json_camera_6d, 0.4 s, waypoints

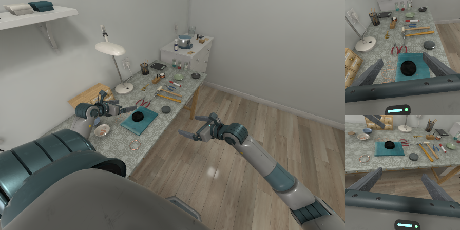R 92 54 682, -57 -8 82, 72 -53 45, 128. L -298 -66 785, 30 -20 93, 93 28 -24, 128. Camera 733, 0 -66 -76
{"right": {"position": [0.092, 0.054, 0.682], "rotation": [-0.395, -0.847, -0.356, 0.724, -0.525, 0.448], "gripper": 0.128}, "left": {"position": [-0.298, -0.066, 0.785], "rotation": [0.213, -0.940, -0.266, 0.930, 0.278, -0.240], "gripper": 0.128}}

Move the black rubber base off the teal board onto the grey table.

{"right": {"position": [0.025, 0.107, 0.781], "rotation": [-0.396, -0.842, -0.365, 0.706, -0.534, 0.465], "gripper": 0.128}, "left": {"position": [-0.271, 0.010, 0.855], "rotation": [0.151, -0.955, -0.254, 0.965, 0.199, -0.172], "gripper": 0.128}}
